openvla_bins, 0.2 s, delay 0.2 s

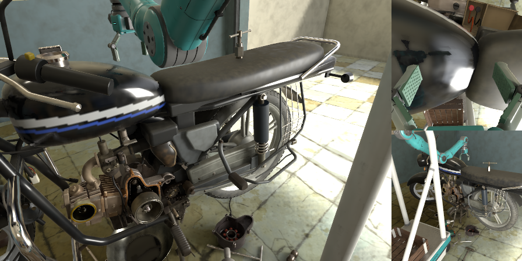R -214 -244 792, 6 87 49, 73 -37 57, 96. Camera 1039, -5 -87 -49

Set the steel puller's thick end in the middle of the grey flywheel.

133 127 128 133 139 140 149
